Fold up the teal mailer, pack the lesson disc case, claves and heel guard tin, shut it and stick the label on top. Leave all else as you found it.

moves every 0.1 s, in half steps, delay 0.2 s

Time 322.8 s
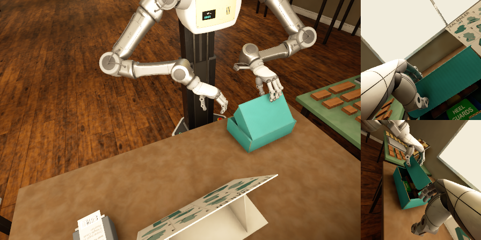C544 R526661432516598494593483468070t512508634i525594635m507594636r488594631e411619470 L588657439520589459462546580041t514478634i525421635m507421636r489420631e648626519

Lt500493499i499503500m499503499r500506500
L497508507495500497500t500496500i500502500m500501500r500502500
L494522516484500494500t500501500i501500500m501500500r500497500
L491534523477500489500t500502500i501499500m501499500
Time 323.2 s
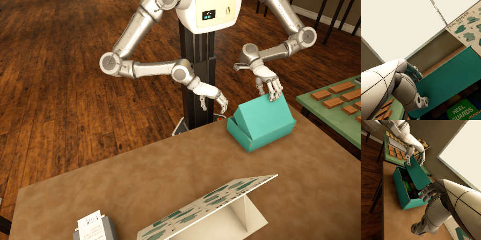C544 R526661432516598494593483468070t512508634i525594635m507594636r488594631e411619470 L588657440521588458462547580039t514477634i525422635m506422635r489424632e647627519

L491538523474500488500m500499500
L491540523475500490500e481522515
R500498502 L492540520477500491500e482518510
L494534518489500496500m500501500
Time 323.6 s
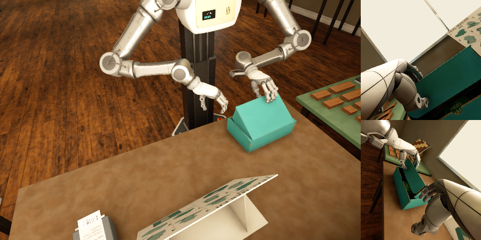C544 R526661432516598494593483468070t512508634i525594635m507594636r488594631e411619470 L586664444528578443466563570043t514479634i526420635m507420636r489420632e644632524

L495518514510500506500
L498508511526500512500m500502500
L498504511532500515500i499502499
L499508513535500516500t500499500e510490498
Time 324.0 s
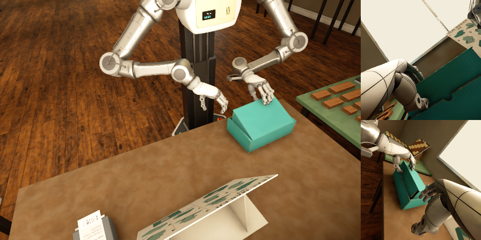C544 R526661432516598494593483468070t512508634i525594635m507594636r488594631e411619470 L585669446526580447465559572044t514480634i526419635m507419636r489420632e643633526

L497514513535500516500t500499500m500503499e509490496
L496522511530500513500e505494497
L498528509525500510500m500504499
L499526506519500510500
